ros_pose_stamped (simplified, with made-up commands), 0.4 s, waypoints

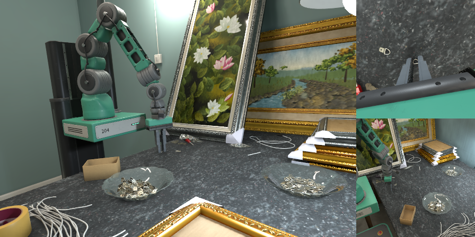R 324 132 12, 0 0 -100, -38 -92 0, 14. Camera 1041 -556 304, -65 74 -16, 76 65 -7
pose: {position: {x: 0.3240, y: 0.1317, z: 0.0125}, orientation: {x: 0.981, y: -0.195, z: 0.000, w: 0.000}}
gripper: {position: 0.0141}

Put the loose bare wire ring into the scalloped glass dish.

pose: {position: {x: 0.3244, y: 0.1321, z: 0.0600}, orientation: {x: 0.981, y: -0.195, z: 0.000, w: -0.001}}
gripper: {position: 0.0096}
